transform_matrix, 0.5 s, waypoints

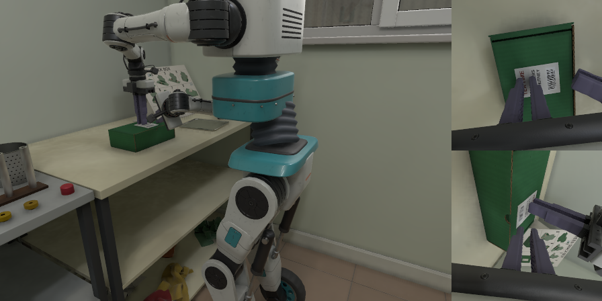R 458 -15 884, 80 -48 -37, 41 -2 91, 13. L 546 -13 862, 1 0 -100, -100 3 -1, 12. Base. Camera -336 837 1143, 47 -82 -33, -87 -50 -1
right matrix: 0.442 0.408 0.799 0.458 0.878 -0.016 -0.478 -0.015 -0.182 0.913 -0.366 0.884; gripper: 0.013
left matrix: -0.030 -0.999 0.010 0.546 -1.000 0.030 -0.003 -0.013 0.002 -0.010 -1.000 0.862; gripper: 0.012
base: 0.000 0.000 0.000

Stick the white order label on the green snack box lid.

right matrix: 0.203 0.378 0.903 0.438 0.977 -0.014 -0.213 -0.076 -0.067 0.926 -0.372 0.909
left matrix: -0.031 -0.999 0.008 0.547 -1.000 0.031 -0.002 -0.013 0.002 -0.008 -1.000 0.859
